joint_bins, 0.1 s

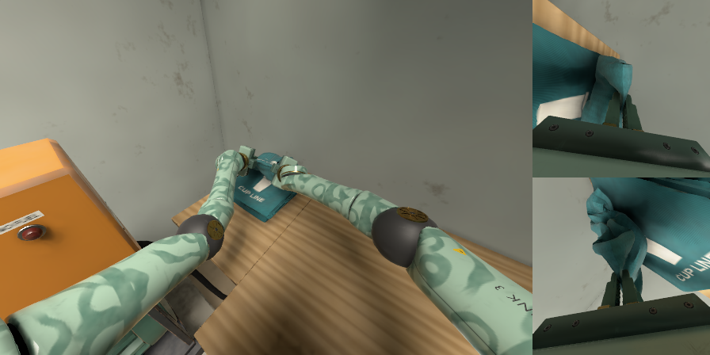R joints 82 -6 -94 39 32 -31 14, 750 73 170, 83 33 -44, -54 33 -77, 6. L joints 65 -14 35 43 12 -43 -130, 808 183 167, 87 -19 -45, 40 -23 89, 7. Torso joints 320. Base. Head 10 38. Camera 158 15 588, 78 14 -62, 17 -99 0

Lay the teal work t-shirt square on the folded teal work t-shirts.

128 128 128 129 130 127 127 0 127 128 128 130 128 125 129 13 128 128 128 128 128 128
